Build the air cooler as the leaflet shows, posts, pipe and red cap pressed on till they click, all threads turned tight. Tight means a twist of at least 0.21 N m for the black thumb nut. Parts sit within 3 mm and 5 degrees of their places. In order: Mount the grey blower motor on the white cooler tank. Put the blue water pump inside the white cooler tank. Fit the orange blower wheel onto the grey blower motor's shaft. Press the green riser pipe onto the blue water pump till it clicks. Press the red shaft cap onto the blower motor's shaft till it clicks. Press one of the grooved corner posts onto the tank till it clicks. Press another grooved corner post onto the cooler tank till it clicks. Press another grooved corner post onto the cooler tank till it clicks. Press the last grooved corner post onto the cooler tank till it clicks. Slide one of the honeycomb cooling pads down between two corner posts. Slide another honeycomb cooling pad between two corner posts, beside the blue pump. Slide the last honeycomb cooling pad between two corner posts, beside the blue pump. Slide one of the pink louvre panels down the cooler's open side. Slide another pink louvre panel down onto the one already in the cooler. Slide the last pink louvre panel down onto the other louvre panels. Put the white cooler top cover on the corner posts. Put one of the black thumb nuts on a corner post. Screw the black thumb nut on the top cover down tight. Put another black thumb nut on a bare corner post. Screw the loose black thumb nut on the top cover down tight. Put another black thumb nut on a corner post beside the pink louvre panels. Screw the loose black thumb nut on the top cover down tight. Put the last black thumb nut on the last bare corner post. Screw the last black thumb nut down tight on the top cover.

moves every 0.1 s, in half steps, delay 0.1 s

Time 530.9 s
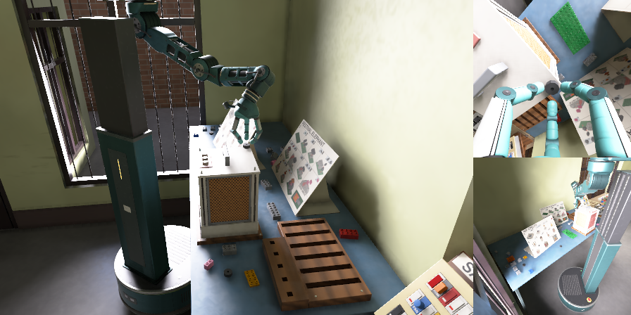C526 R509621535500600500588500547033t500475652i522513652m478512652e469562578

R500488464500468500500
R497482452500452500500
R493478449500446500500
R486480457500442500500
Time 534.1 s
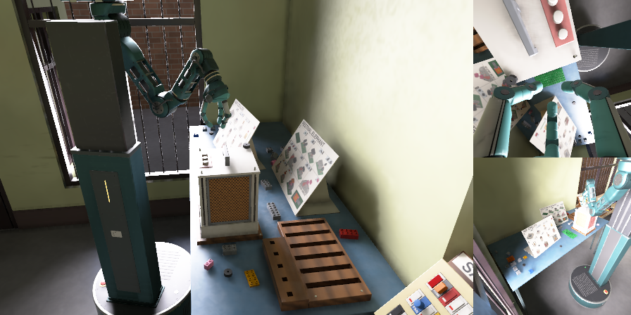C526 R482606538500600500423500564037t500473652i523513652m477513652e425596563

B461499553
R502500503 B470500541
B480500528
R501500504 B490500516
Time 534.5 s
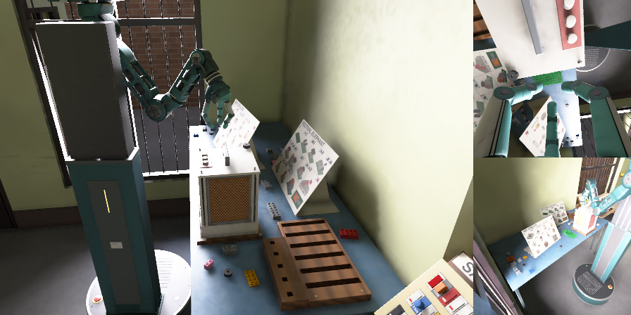C526 R483606537500600500416500554037t500473652i523513652m477513652e424596555

R499500503 B494501507
B490501504
B481500504
B471500505
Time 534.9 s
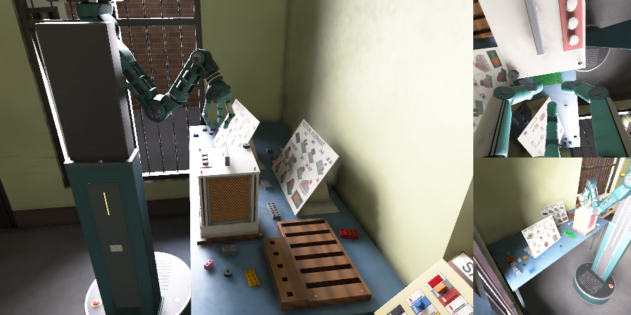C526 R484606536500600500415500553037t500473652i523513652m477513652e424596551

B461500505
B452500505
B445500506
B439500507
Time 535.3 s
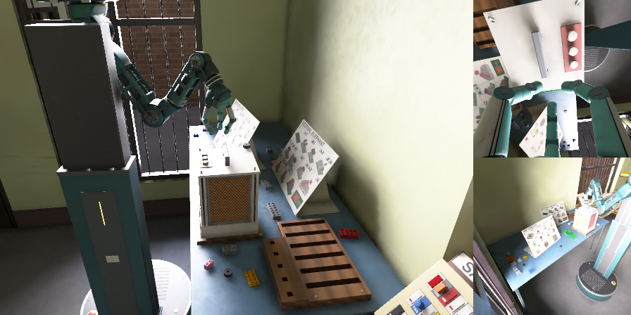C526 R485606518500600500414500552037t500473652i523513652m477513652e424596533

B434500509
B431500510
B428500510
B427500510
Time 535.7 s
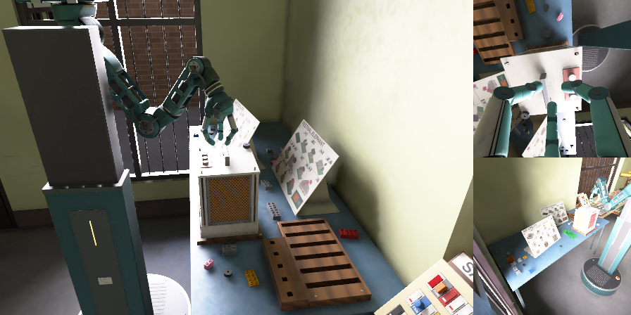C526 R487606492500600500413500550037t500473652i523513652m477513652e426596506

B428500510
B430500510
B432500510
B437500509
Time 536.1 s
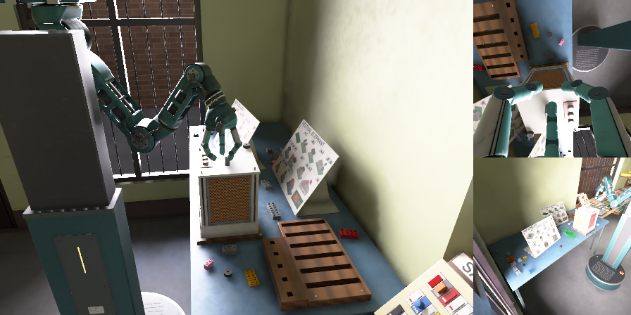C526 R490606465500600500412500547037t500473652i523513652m477513652e429596478

B443500508
B450500507
B458500507
B466500505
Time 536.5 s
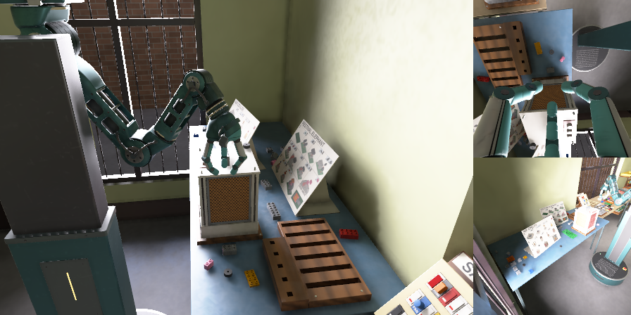C526 R492606445500600501411500546037t500473652i523513652m477513652e431596458

B476500504
B485500502
hold
hold
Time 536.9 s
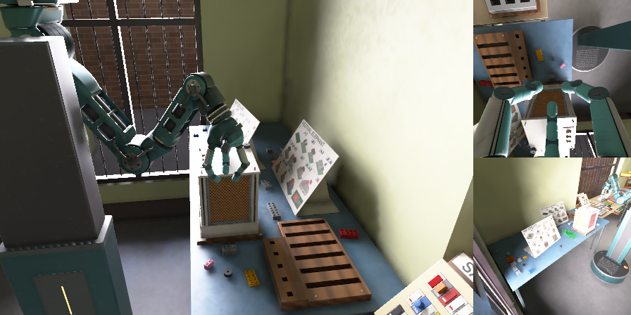C526 R493606439500600501411500545037t500473652i523513652m477513652e432596451

hold
hold
hold
hold
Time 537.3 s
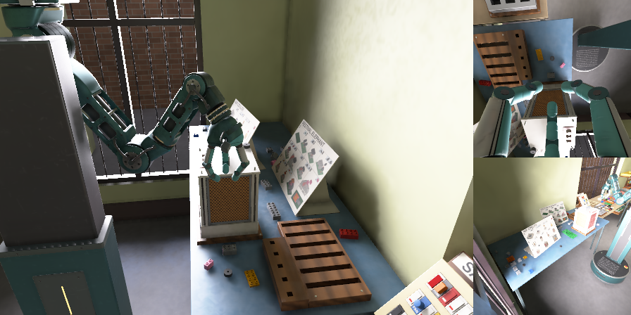C526 R493606440500600500411500545037t500473652i523513652m477513652e432596451

R501530497
R498562501
R498590504
R499600503
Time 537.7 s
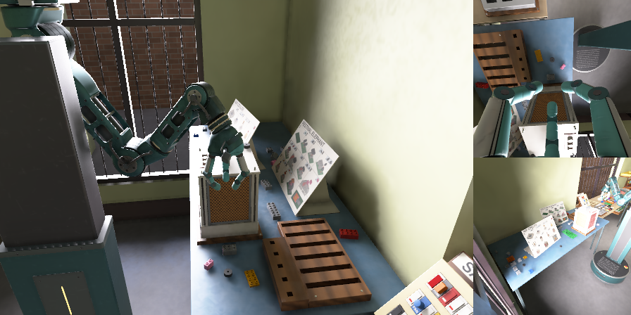C526 R493617440500600500411500545037t500473652i523513652m477513652e426600451

R498606501
R500606500
R500606500
R498606501
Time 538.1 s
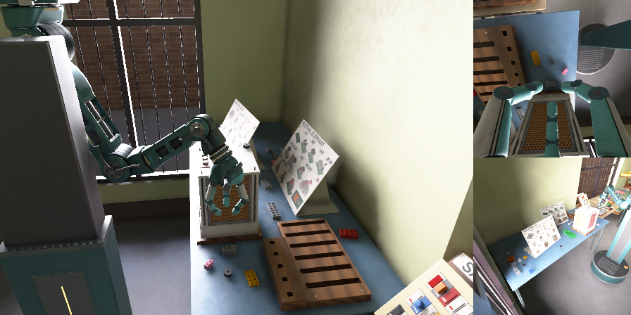C526 R493639440500600500411499545037t500473652i523513652m477513652e416605452

R498604501
R499604503
R501604502
R500606500
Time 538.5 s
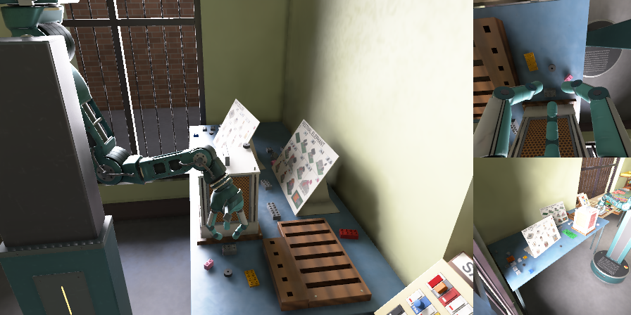C526 R493661440500600500411499545037t500473652i523513652m477513652e412606453

R500602500
R500594500
R500578500
R500560500
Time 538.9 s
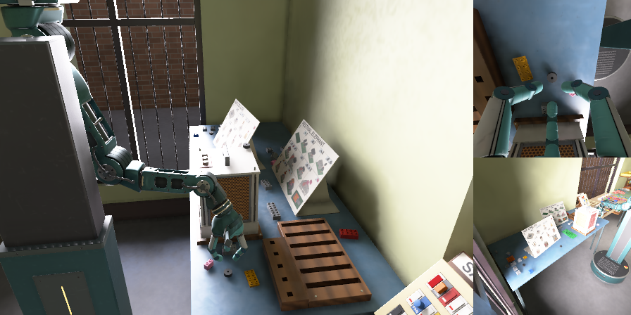C526 R493681440500600500411499545037t500473652i523513652m477513652e414605452

R500534500
hold
hold
hold
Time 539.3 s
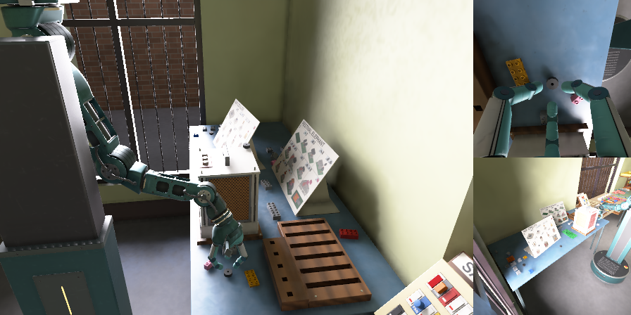C526 R493685440500600500411500545037t500473652i523513652m477513652e415605452

hold
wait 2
R499520503
R498540504
R499544503
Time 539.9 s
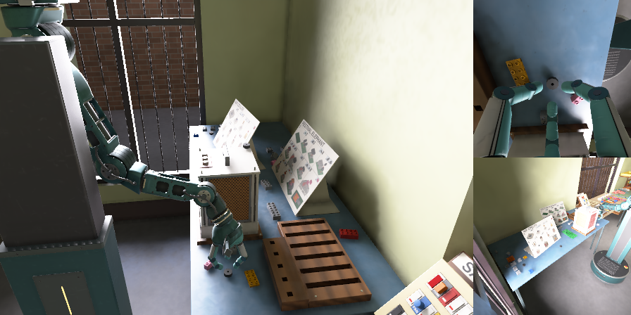C526 R493688441500600500411500545037t500473652i523513652m477513652e417604452

R499536503
R501528502
R500522500
R500512500
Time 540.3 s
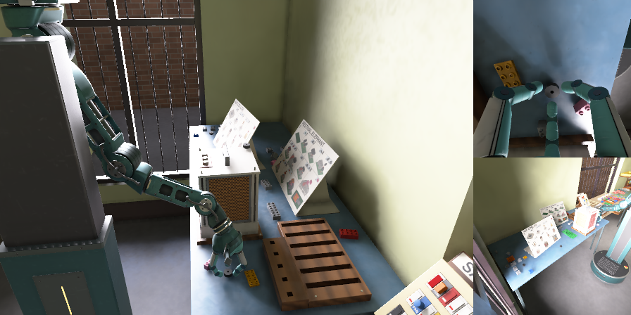C526 R493695441500600500411500545037t500473652i523513652m477513652e421602452

hold
hold
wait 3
R500502500
hold
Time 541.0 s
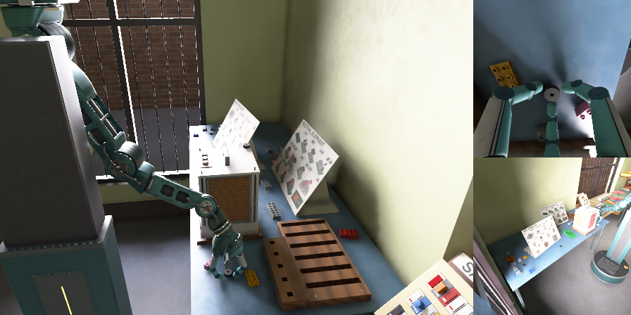C526 R493696441500600500411500545037t500473652i523513652m477513652e422602452

hold
hold
Rt500505500i496498500m505497500
Rt500511500i491495500m509495500
Rt500504500i497499500m503498500
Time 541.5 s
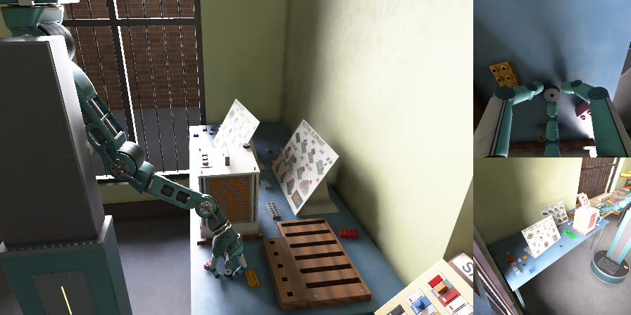C526 R493696441500600500411500545029t500478653i520512652m480511653e422602452

Rt500505498i494497498m506496497
Rt500508496i489493494m512493494
Rt500513494i484491491m516491491
Rm515491492
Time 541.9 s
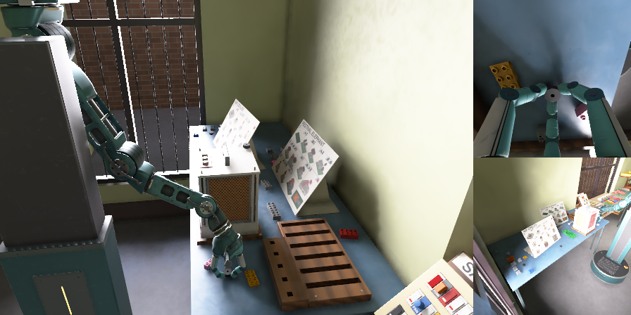C526 R493696441500600500411500545022t500481651i517510651m484509651e422602452

Rt500511495i485491492
Rm514492493
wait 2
R502466499500502500500
R503432498
R511404498500504500500
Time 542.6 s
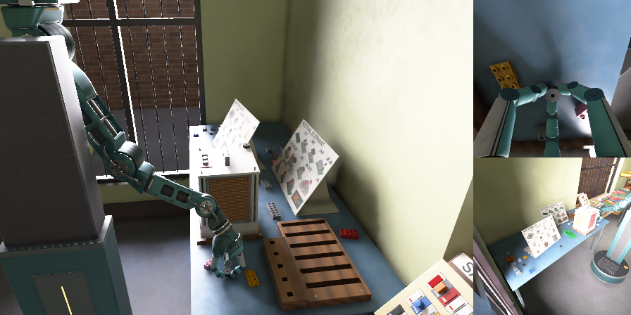C526 R493692441500600500411500546021t500482651i517510651m484509651e417604452

R521394496500506500500
R534390497500510500500
R540392495501512502500
R542394494499512503500
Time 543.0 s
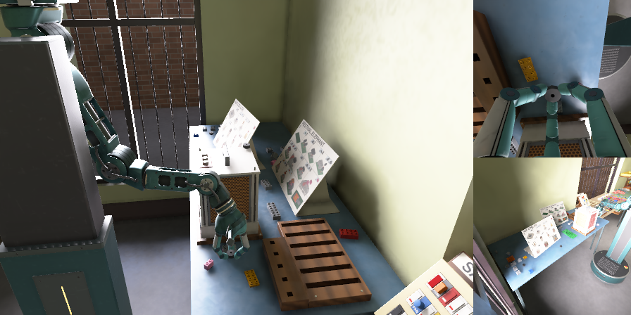C526 R498670440501600500414501550021t500482651i517510651m484509651e418604453

R540394495498512501500
R538392496500510500500
R537392495500510500500
R539392494500512500500
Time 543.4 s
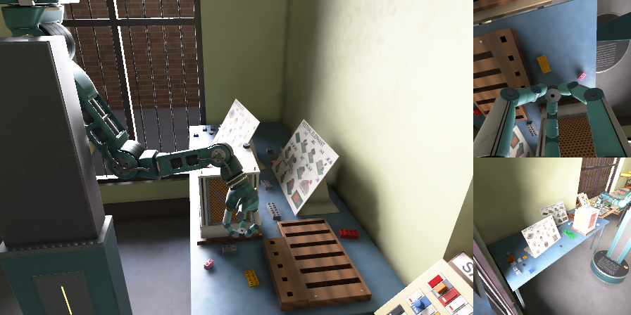C526 R506648439501600500418500557021t500482651i517510651m484509651e427599452

R540394495500512500500
R538396496501512502500
R536402496501510502500
R529418497498510501500
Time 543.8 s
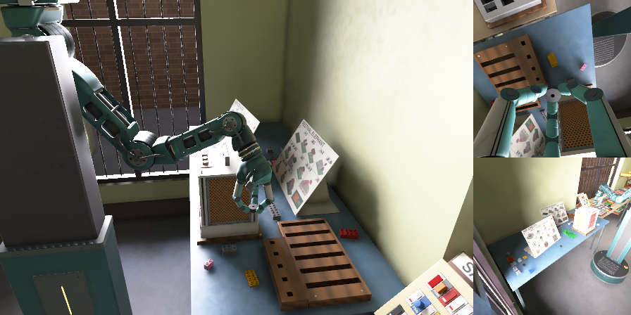C526 R514626438500600500423500564021t500482651i517510651m484509651e440590452

R522436497498508501500
R512464500
R503486498
hold
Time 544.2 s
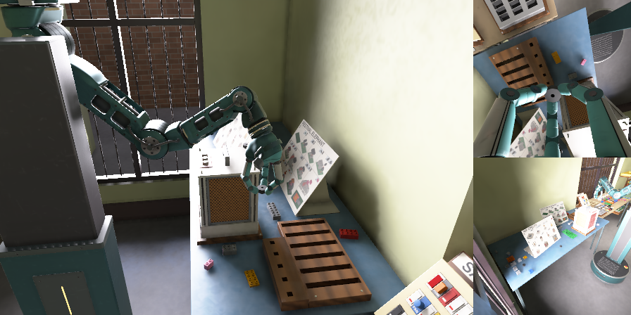C526 R518615438500600500426500567021t500482651i517510651m484509651e445585452

hold
hold
B505500498
B514500494
B524500487
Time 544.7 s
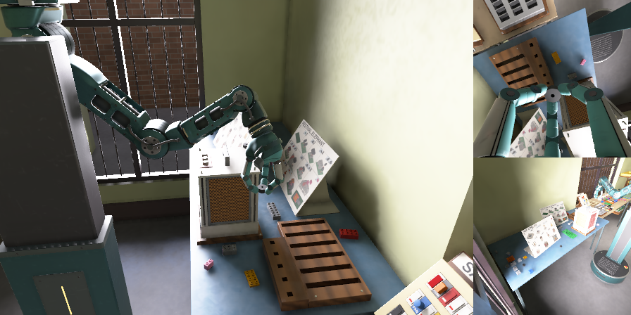C526 R518615438500600500426500567021t500482651i517510651m484509651e445585454

B534499481
B543499475
R499500506 B551499472
B557498469
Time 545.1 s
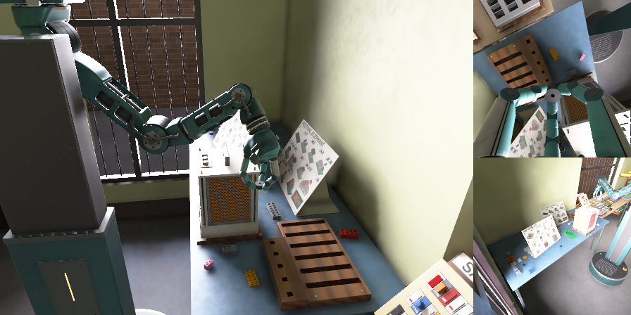C526 R516615446500600500430500571021t500482651i517510651m484509651e444585467

R500500500 B563498466
B567498464
B571498463
B573497461
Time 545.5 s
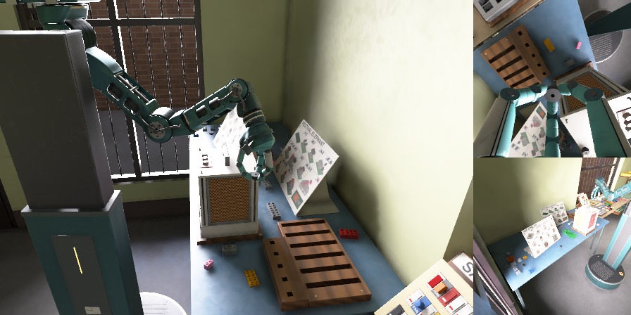C526 R514615459500600500437500578021t500482651i517510651m484509651e445585488

R501500502i485491492m514493493 B572497461
Ri485491492m514493493 B571497463
Ri485491492m515493493 B568498465
Ri485491492m515493493 B564498467
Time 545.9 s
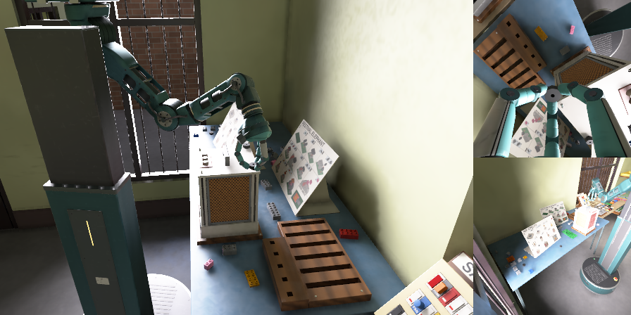C526 R513615475500600500447500584021t500482651i517510651m484509651e448585511

Ri485491492m515493493 B558498468
Ri485491492m515493492 B552498472
Ri485491492m515493492 B544499477
R501500497i485491492m515493492 B535499483
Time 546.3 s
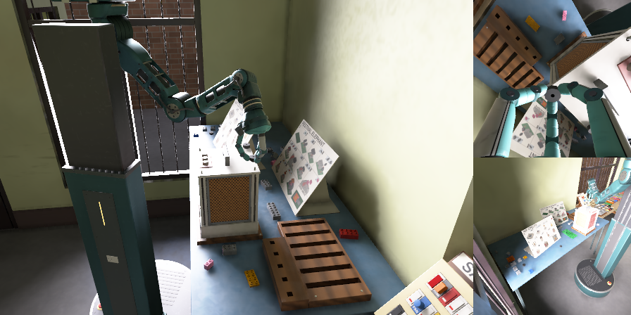C526 R514615487500600500454500589021t500482651i517510651m484509651e452585527

R501500497i485491492m515493492 B526499487
Ri485491492m515493492 B516499492
Ri485491492m515494492 B507499497
Ri485491492m515494492
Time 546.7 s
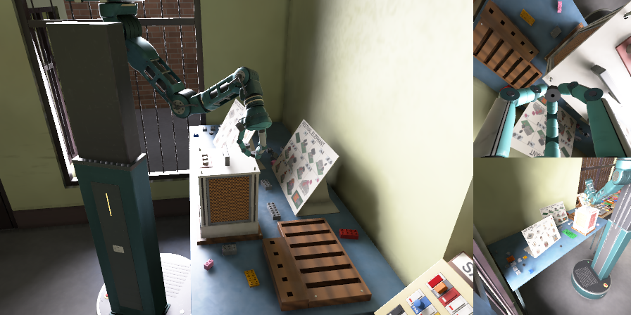C526 R515615493500600500457500590021t500482651i517510651m484509651e454585533

Ri485491492m515494492
Ri485491492m514494493
Ri485491492m514494493
Ri485491492m515494493
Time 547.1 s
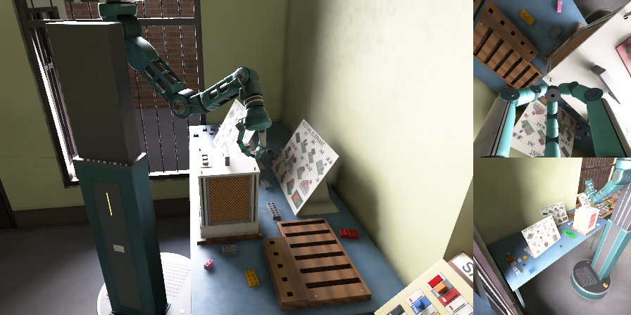C526 R515615492500600500457500590021t500482651i517510651m484509651e453585533

Ri485491492m515494493
Ri485491492m515494493
Ri485491492m515494492
Ri485491492m515494492
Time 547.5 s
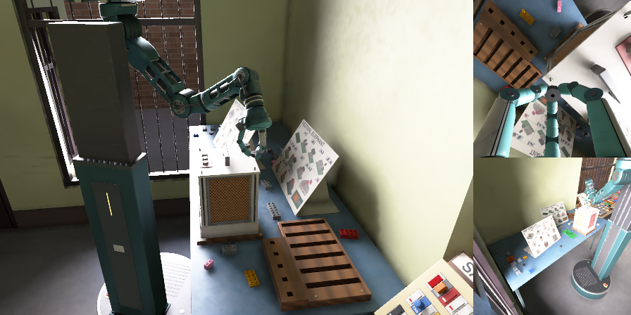C526 R515615492500600500457500590021t500482651i517510651m484509651e453585533

Ri485490492m515494492 B500500500
R502506499m515494493
R502516496m515494493
R502518496m515494493
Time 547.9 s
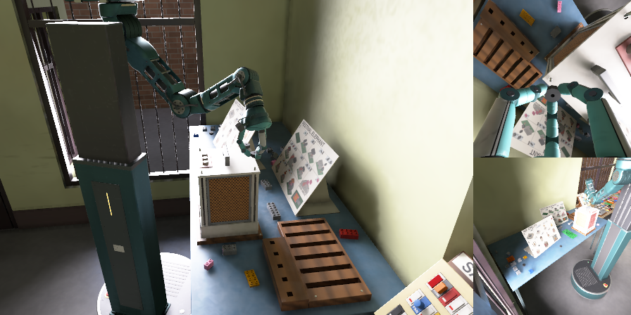C526 R515616492500600500457500590021t500482651i517510651m484509651e453585533

Rm515494492
R500502500m515494492
Ri485490492m515494492
Ri485490492m515494492
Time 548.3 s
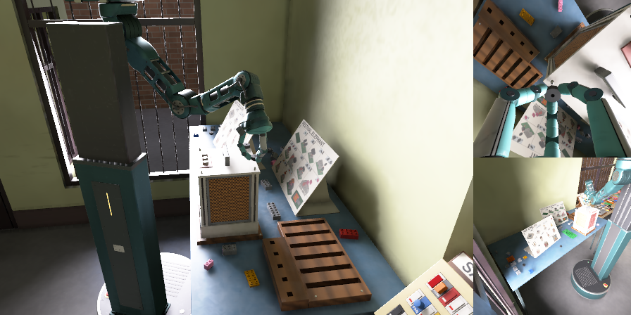C526 R516618491500600500457500590021t500482651i517510651m484509651e453586533

Ri485490492m515494493
Ri485490492m515494493
Ri485490492m515494493
Ri485490492m515494492
Ri485490492m515494492
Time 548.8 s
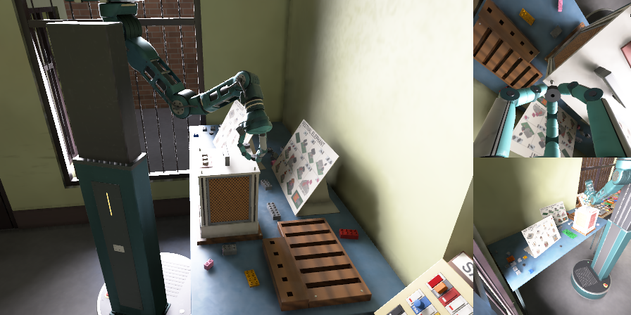C526 R516618491500600500457500590021t500482651i517510651m484509651e453586533

Ri485490492m515494492
R502508499i485490492m515494493
R501518497i485490492m515494493
R501526497i485490492m515494493
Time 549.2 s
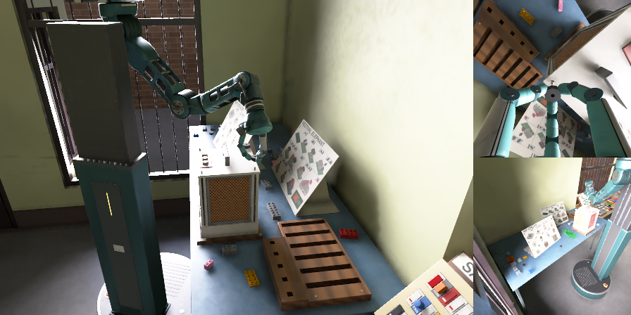C526 R516620491500600500457500590021t500482651i517510651m484509651e453586533

R502524499i485490492m515494492
R500518500i485490492m515494492
R500512500i485490492m515494492
R500510500i485490492m515494493
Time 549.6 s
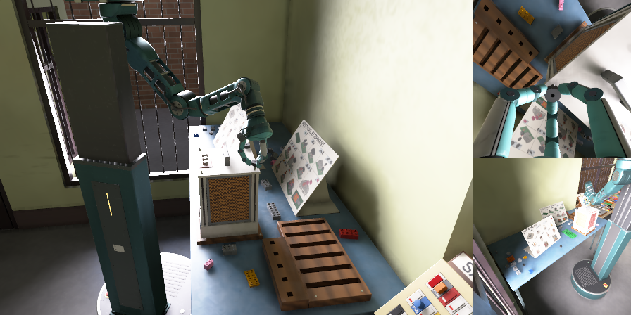C526 R516624491500600500457500590021t500482651i517510651m484509651e452587533

R498508501i485490492m515495493
R498508501i485490492m515495493
R500510500i485490492m515495493
Ri485490492m515495493
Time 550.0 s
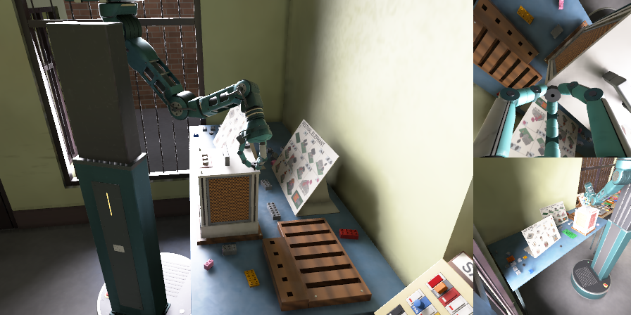C526 R516625491500600500457500590021t500482651i517510651m484509651e451587534

R500502500i485490492m515495493
Ri485490492m515495493
Ri485490492m515495493
Ri485490492m515495493
R500500500i485490492m515495493
R500504500t501510496i485490492m515495493
R500504500500510500500t501510496i485490492m515495493
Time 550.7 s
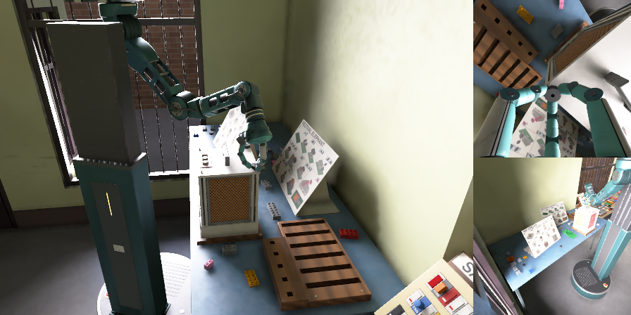C526 R516626491500600500457500590021t500482651i517510651m484509651e451588534

R500502500500524500500t501510496i485490492m515495493
R502502499500534500500i485490492m515495493
R502502499500538500500t501510495i485490492m515495493
R500502500500538500500i484490492m515495493
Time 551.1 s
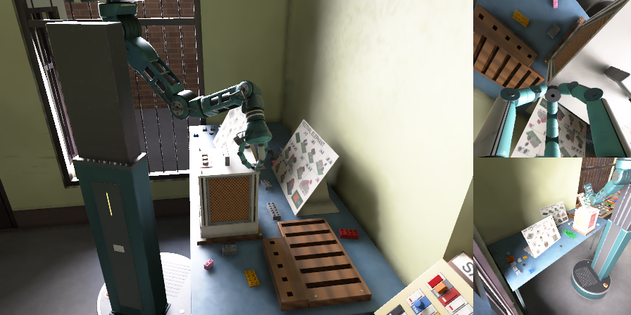C526 R516626491500600500474500596021t500482651i517510651m484509651e454586534

R500502500500538500500i485490492m515495493
R500502500500538500500t501510496i484490492m515495493
R500502500500538500500t501510496i485490492m515495493
R500502500500536500500t501510496i485490492m515495493
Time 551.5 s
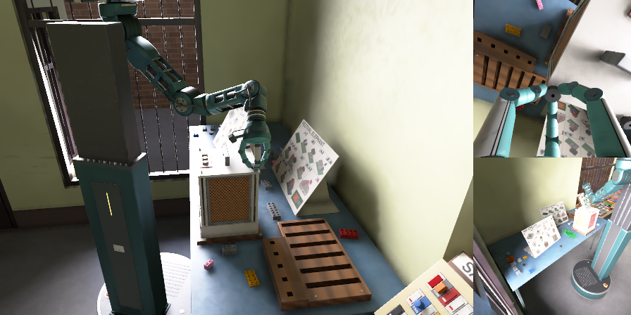C526 R516626491500600500501500600021t500482651i517510651m484509651e457582534

R502502499500536500500t501510495i484490491m515495493
R500502500500538500500t501510495i484489491m515495493
R500502500500538500500t501510495i485490492m515495493
R500502500501538502500t501510496i485490492m515495493
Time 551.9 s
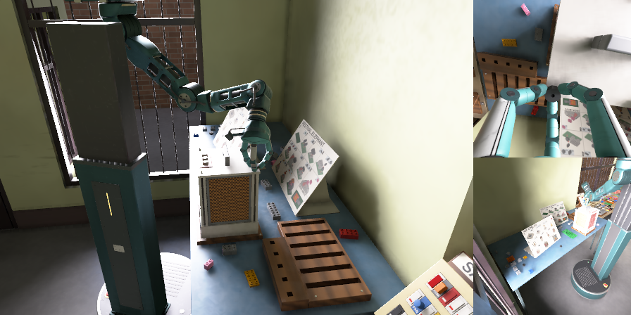C526 R516626491501600500527500596021t500482651i517510651m484509651e460578533

R500502500501536502500t501510496i485490492m515495493
R500502500500536500500t501510495i485490491m515495493
R500502500500538500500t501510495i485489491m515495493
R500502500500538500500t501510495i485490491m515495493
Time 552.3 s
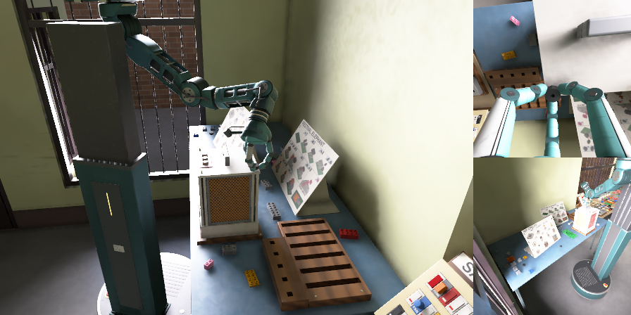C526 R516626491500600500552500586021t500482651i517510651m484509651e464572531

R500502500500536500500t501510496i485490492m515495493
R500502500500536500500i485490492m515495493
R500502500500538500500i486490492m515495493
R500502500500528500500t501510495i485490492m515495493
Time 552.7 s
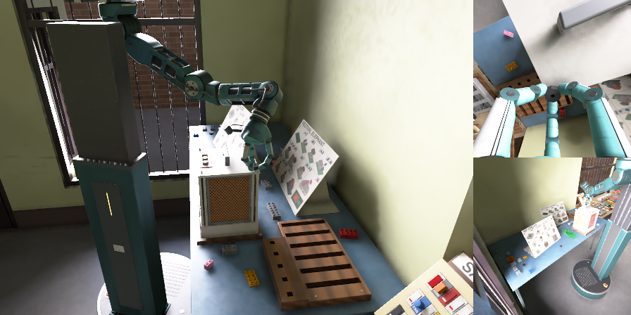C526 R515626491500600499572500569021t500482651i517510651m484509651e468565529

R500502500500514500500t501510495i485490492m515495493
Rt501510495i486490492m515495493
Ri486490492m515495493
Rt501510496i486490493m514496494
